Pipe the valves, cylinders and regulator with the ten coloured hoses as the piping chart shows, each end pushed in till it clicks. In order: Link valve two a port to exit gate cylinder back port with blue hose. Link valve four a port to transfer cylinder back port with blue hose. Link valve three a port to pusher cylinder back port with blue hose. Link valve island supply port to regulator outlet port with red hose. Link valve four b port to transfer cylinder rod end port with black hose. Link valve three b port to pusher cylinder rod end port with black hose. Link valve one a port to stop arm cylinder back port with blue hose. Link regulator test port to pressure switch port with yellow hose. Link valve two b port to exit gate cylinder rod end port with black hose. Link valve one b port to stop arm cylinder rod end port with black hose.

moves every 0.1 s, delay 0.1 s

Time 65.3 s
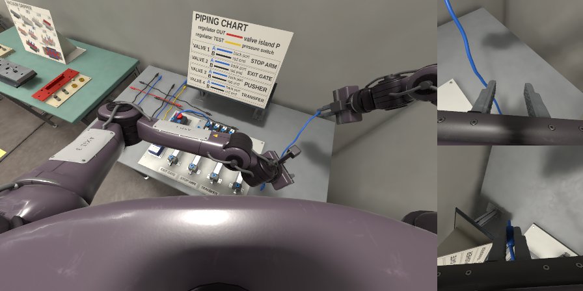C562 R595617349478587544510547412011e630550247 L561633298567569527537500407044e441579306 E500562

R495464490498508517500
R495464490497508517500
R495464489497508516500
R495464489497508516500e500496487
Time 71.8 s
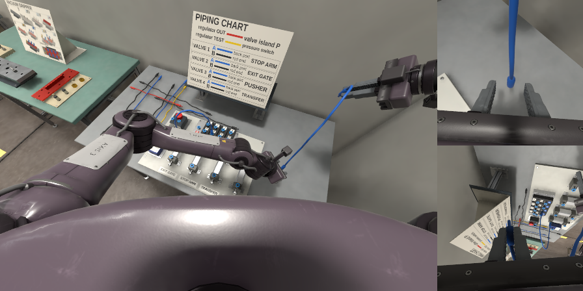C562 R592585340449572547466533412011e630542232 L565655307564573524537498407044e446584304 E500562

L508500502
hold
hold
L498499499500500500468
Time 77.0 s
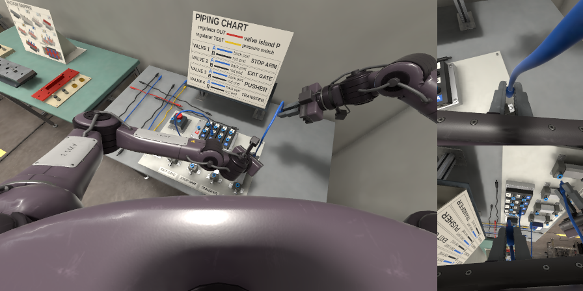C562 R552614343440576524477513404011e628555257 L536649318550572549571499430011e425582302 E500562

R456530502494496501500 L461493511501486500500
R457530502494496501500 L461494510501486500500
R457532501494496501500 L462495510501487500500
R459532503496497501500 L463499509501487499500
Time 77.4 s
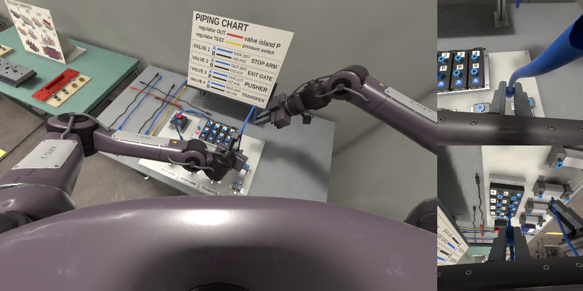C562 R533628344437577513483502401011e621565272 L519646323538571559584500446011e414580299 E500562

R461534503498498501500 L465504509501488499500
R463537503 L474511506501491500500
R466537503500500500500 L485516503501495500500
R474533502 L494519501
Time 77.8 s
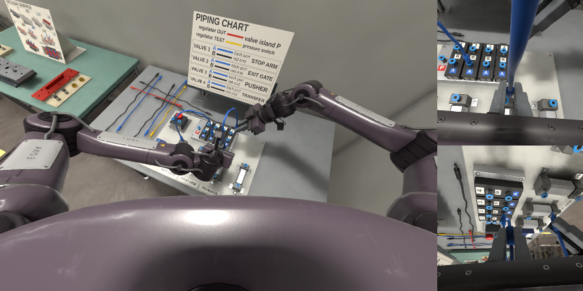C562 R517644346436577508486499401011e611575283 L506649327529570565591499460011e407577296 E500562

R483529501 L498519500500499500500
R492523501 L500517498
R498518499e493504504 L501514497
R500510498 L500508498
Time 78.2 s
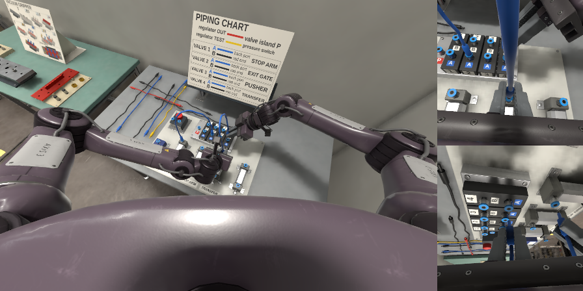C562 R510656347436577508486499401011e603582287 L506657327528570566592499461011e411576299 E500562

R500502499
hold
hold
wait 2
R501499500
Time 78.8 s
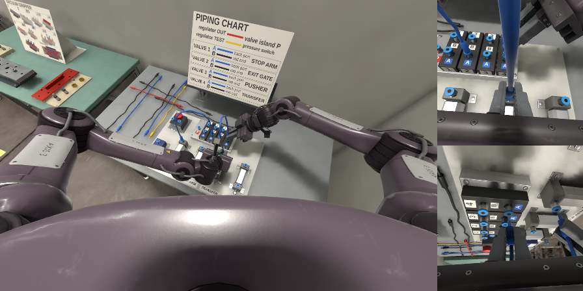C562 R510658347436577508486499401011e602582287 L506659327528570566592499461011e412576299 E500562

hold
hold
hold
R500503498 L500503500
R500507497 L500507501
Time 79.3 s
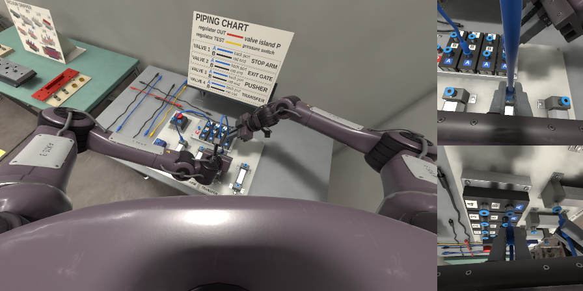C562 R511658347436577508486499401011e602581287 L506659327528570566592499461011e412576299 E500562

R500508497 L500508500
R500507499 L500507499
R499506499 L500506499
R499506499 L499506499
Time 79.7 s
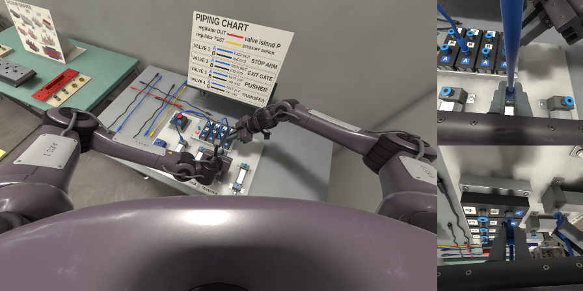C562 R511661347436577508486499401011e602583287 L506662327528570566592499461011e413577300 E500562

hold
R499504499
hold
hold
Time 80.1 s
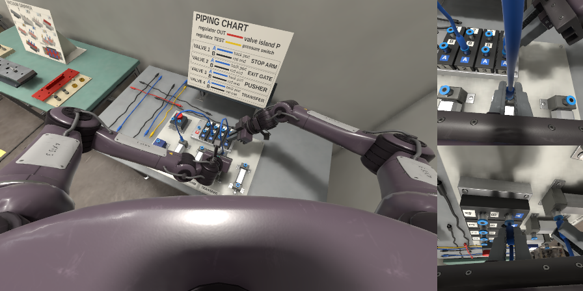C562 R511662347436576508486499401011e601583288 L506663328528570566592500461011e414577301 E500562

hold
L499505499
L499508499
L499510499
L499511500
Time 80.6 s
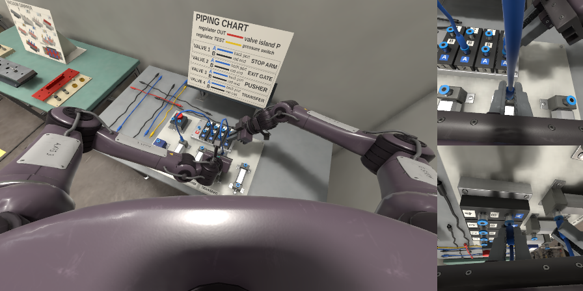C562 R511662347436577509486499401011e601583288 L506663328528569566592499461011e415577301 E500562

R499504499 L499512500
R499507499 L499511499
R499509499
R499510499
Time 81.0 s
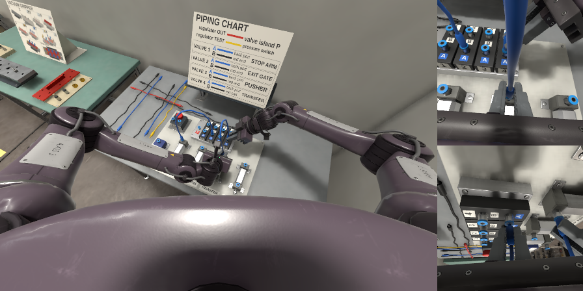C562 R511663348436576509486500401011e601584289 L506665329528569567592499461011e416578302 E500562

R499511499 L499507500
R499512499 L499503500
R499510499 L499502499
R499508499
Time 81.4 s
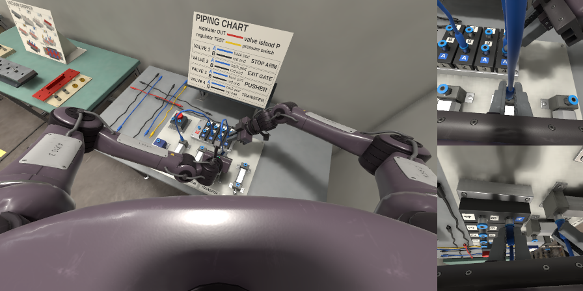C562 R511664348435576508486499401011e600584288 L506665329528569566592500461011e415578302 E500562

R499504499
R499501499
R499500499
hold
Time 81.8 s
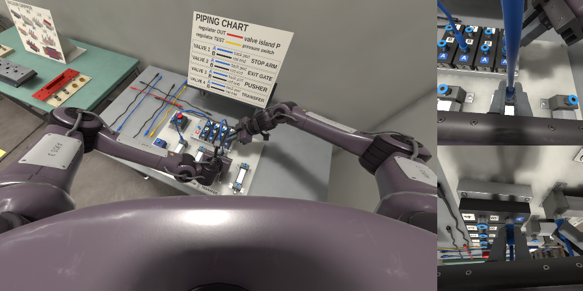C562 R511664347436576508486499401011e601584288 L506664328528569566592500461011e415578301 E500562

hold
R499499499 L499500499
R499497499 L499498499
hold
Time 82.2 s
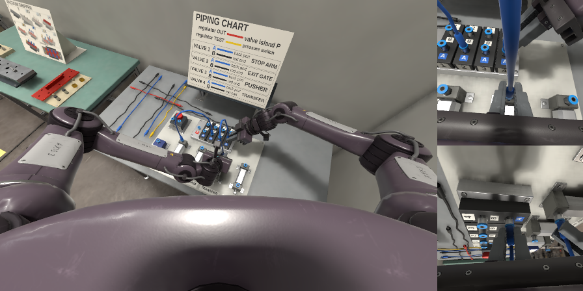C562 R511664347436577508486499401011e601584287 L506664327528570566592499461011e415578301 E500562

hold
R499498499
L499499499
R499499499
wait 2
R499499499500500500513 L499499499501500500513
hold
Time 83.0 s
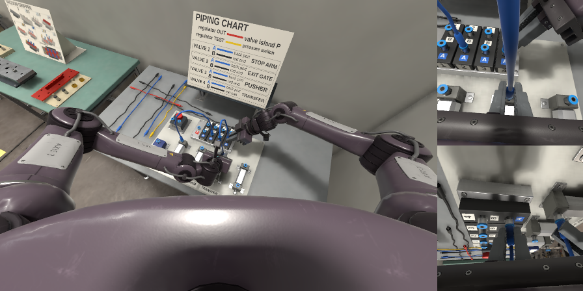C562 R511664346437577508486499401011e601584287 L506664327528570566592499461011e414578300 E500562

L499499499500500500500
hold
hold
hold
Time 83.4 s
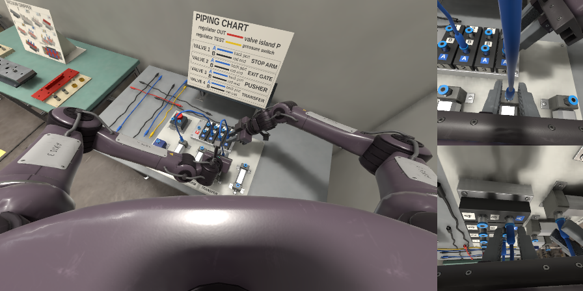C562 R511663347436577508486499401024e601584287 L506664327528570566592500461024e414578300 E500562

R505495498 L498496495
R512485497 L495488488
R521474496501499500500 L490480482
R527465495503497500500 L486474477500499500500
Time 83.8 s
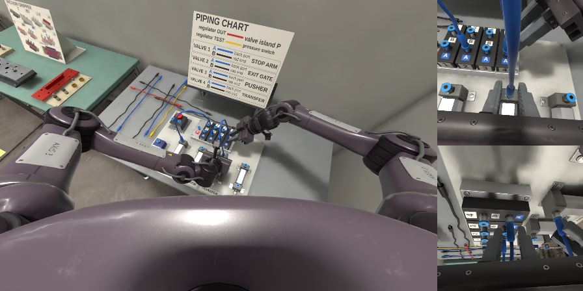C562 R513661346437577508486499401024e603582286 L505662325528570566592499461024e413576300 E500562

R527462495506494499503 L480470480501497500500
R523465496509490497500 L473470489501496500500
R517471498511487497506 L467474500501494500503
R512477499512486497500 L462477508501492500500
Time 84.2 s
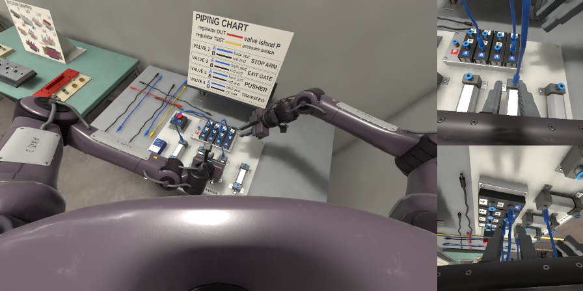C562 R525646345437577510495508400024e613574281 L496650318526569567593500464024e405568299 E500562

R509480500512486497503 L459479514501490500500
R508481499512487497500 L459480517501490500500
R507482499512487497500 L459481518501490500504
R508482499512487496500 L459482518501490500500
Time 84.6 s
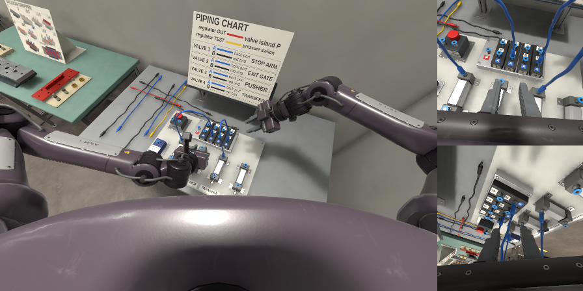C562 R530636345439578511516526405031e617568278 L480640324517569571597500477027e390562288 E500562

R508482499512486497503 L459482519501490501500
R508483500512487497500 L459481519501490501500
R507483499512487497500 L459481519501490500500
R508482499512487497500 L460482519501490500500
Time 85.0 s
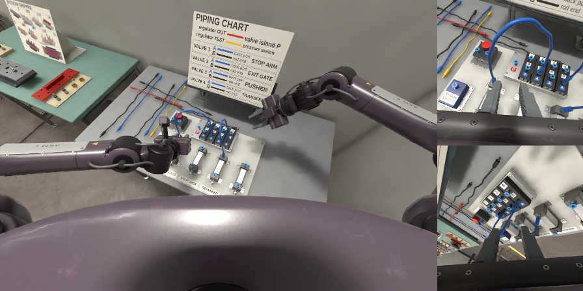C562 R533629345440579513536541416034e620564277 L462632333506568573600501492028e378561271 E500562

R508482499512486497503 L460482519501490500503
R508482500512487497500 L459482518501490500500
R507483500512487497500 L459481518501490501500
R508482499512487497500e504489496 L460481519501490501500
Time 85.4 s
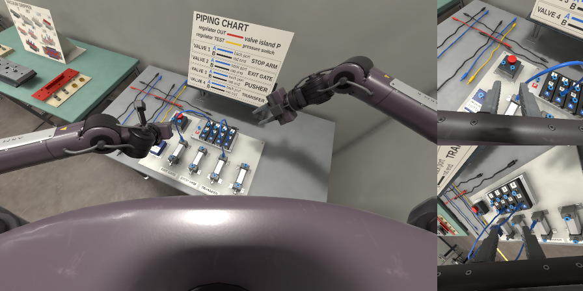C562 R537621346441579516553553434037e622560274 L444624341495567574600500507028e374557262 E500562

R508482499512487497503 L460481519501490500500
R508482499512487497500 L460481518501490500500
R507482499512486497500 L460481518501490500500
R508482499512487497500 L460481518501490500500
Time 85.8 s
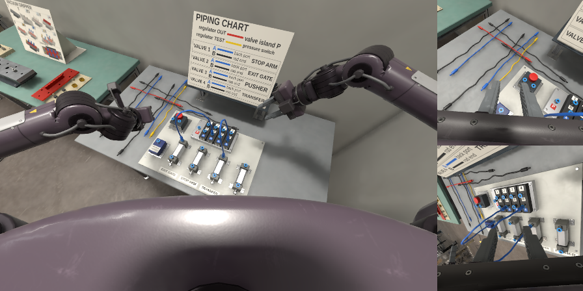C562 R540614346441579518567560457040e624556271 L426615350484566574598500522031e372554258 E500562

R508483499512487497503 L461481518501490501503
R508483499512487497500 L463482516501491501500
R506485500510489497500 L469484514501492500500
R505488499508492498500 L476488510501494500500
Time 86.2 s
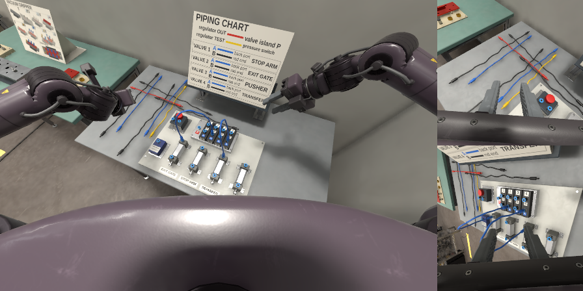C562 R544606346441578521576563483043e626553268 L409608358473565571593500536031e371552257 E500562

R503492499505495499500 L486492506501496500500
L494496502
hold
R500500499500500500500
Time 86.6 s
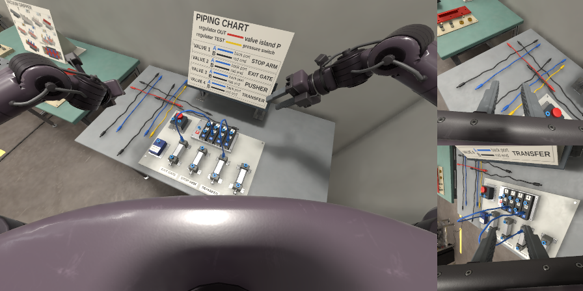C562 R545603346440577522578562495043e626552267 L402604361468564570591499542034e372551257 E500562

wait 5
R501500498 L501499498
hold
hold
hold
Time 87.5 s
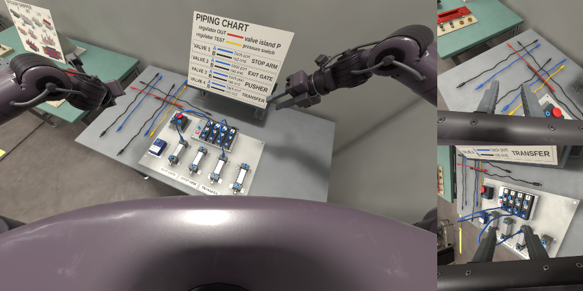C562 R545603346440577522578562495043e626552267 L402604361468564570591500542034e371551257 E500562

B500502498
B500506494
B500513488
B500520481
B501527474
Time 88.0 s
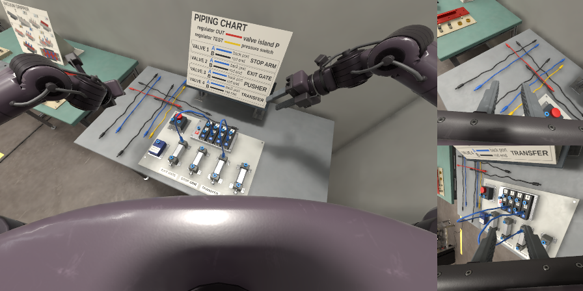C562 R545603346440577522578562495043e625552266 L402604361468564570591500542034e370551258 E500562

L496500499500500500500 B501534468
B501540463
B502545458
B503549454
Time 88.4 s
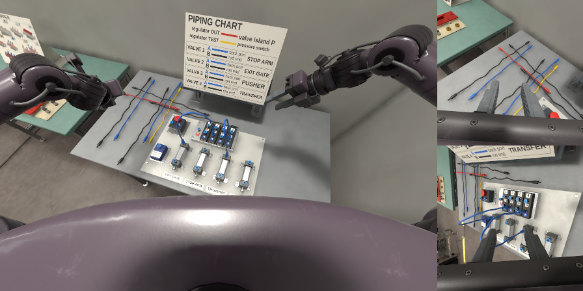C562 R545603346440577522578562495043e626552267 L402604361468564570591500542034e371551257 E500562

L500500499 B503553450
B503557446
B503560443
R499499499 B504562441
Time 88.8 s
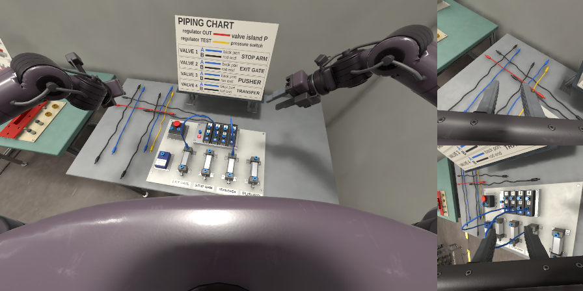C562 R545603346440577522578562495043e626552267 L402604361468564570591500542034e371551257 E500562

B504563440
B504564440
B504564440
B504563440
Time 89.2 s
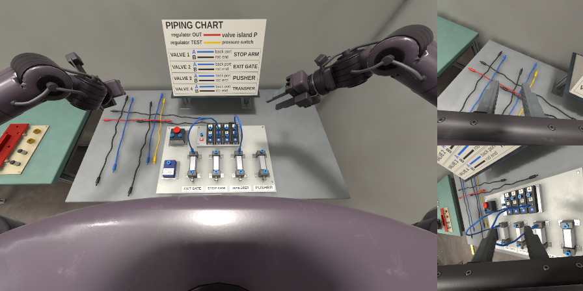C562 R545603346440577522578562495043e626552267 L402604361468564570591500542034e372551258 E500562

B503560442
B503558445
B503555448
B502551451
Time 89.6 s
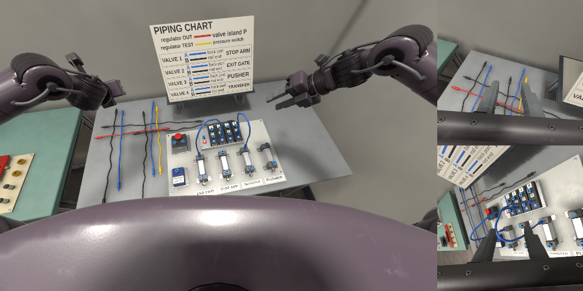C562 R546603346441577522578562495043e627552267 L403604361468564570591500542034e372551257 E500562

B502546456
B502542461
B501536466
B501530471
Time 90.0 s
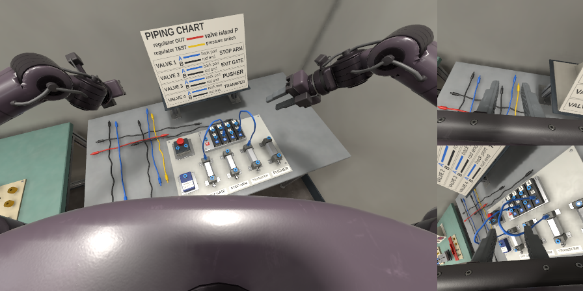C562 R546603346441577522578562495043e627552267 L403604361468564570591500542034e372551257 E500562

B501523478
B500517484
B500510491
hold
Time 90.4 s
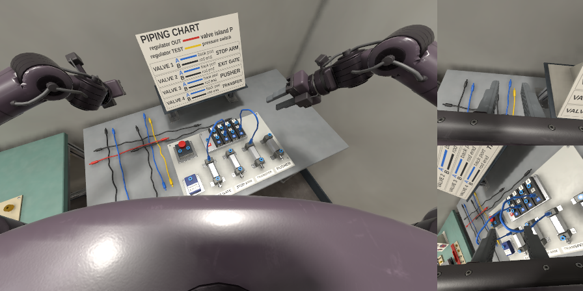C562 R546603346441577522579562495043e627552266 L403604361468564570591500542034e372551257 E500562

hold
hold
hold
hold
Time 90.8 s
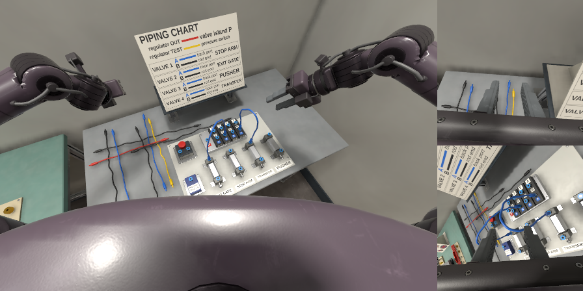C562 R545603346440577522578562495043e626552267 L403604361468564570591500542034e371551257 E500562

hold
R489500494503497500500 L494506499
R477501489506493499500 L490513499
R466502484508489499500 L487518499
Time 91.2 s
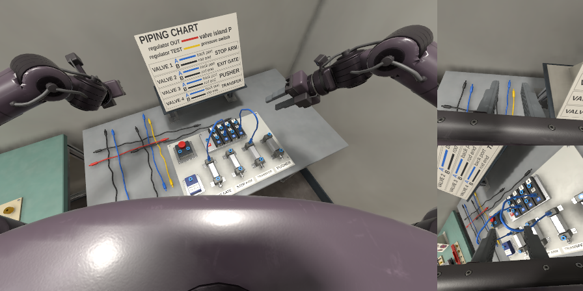C562 R544603345440577522578562497043e626552267 L402605361468564570591500542034e371551256 E500562

R458501481510486499500 L485520500
R455502480511485499500 L481523500
R454503480511485499500 L480526500500500500503
R455504480511486499500 L479527500
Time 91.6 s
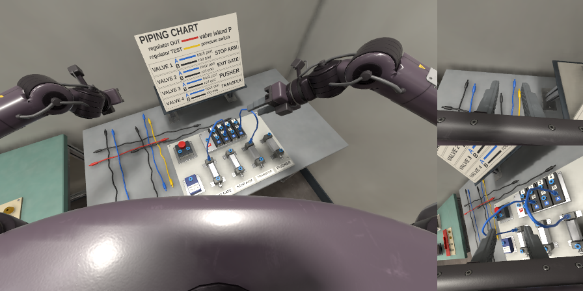C562 R527604338437575521578559521043e624555271 L395614361468564570591500542034e371552252 E500562

R455504480512486499500 L480527501
R455504479512485499500e483506525 L480527500
R455505479511485499500 L480527500
R456506480511486499500 L480527500
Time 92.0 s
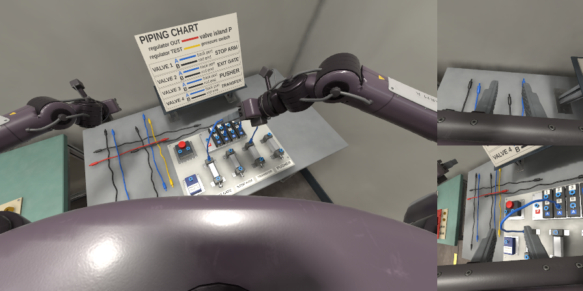C562 R506606329434573519571552548043e618558281 L386627362468564569591500542037e370553250 E500562

R456507479511485499500 L481527500
R456506479511485499500 L481527500
R456506479511486499500 L480527500500500500503
R456507479511486499500 L480526500
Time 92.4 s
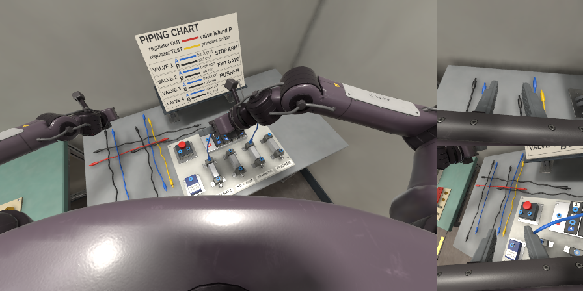C562 R487609321431571516558540570043e607563293 L377640363468564569591500542037e371556251 E500562

R456507479512485499500e463505525 L481527499
R457507479512485499500 L480527500
R457506480511486499500 L481526500
R456506479511486499500 L481526500
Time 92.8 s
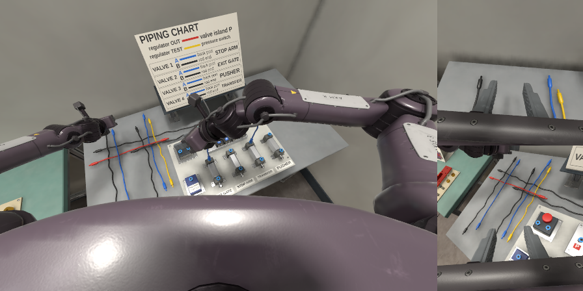C562 R467613312430570513541526588043e591565303 L368652363468564569591500542040e373560255 E500562

R457507479511485499500 L481525500e507512515
R457507479511485499500 L483522499e507511515
R460506481511487499500 L486518500
R469504484509490499500 L490516499500499500500
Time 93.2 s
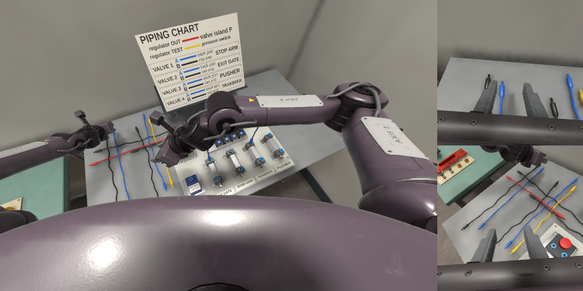C562 R447616303429569508520510597043e572567310 L359664364468564570591500542040e375565260 E500562

R479502489506493500500 L492511499
R491501494503496500500 L497504499
R499500497
L502498499
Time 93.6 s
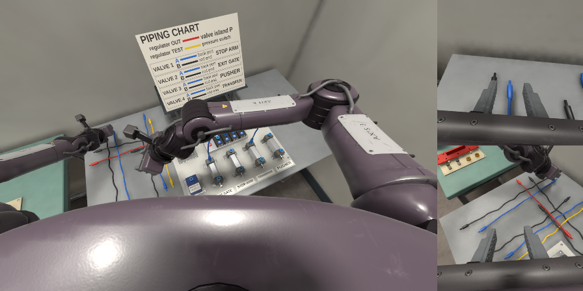C562 R437618298429570507509500600043e561567311 L355669364468565569591500543040e377568262 E500562

hold
hold
hold
L499510504500498500489
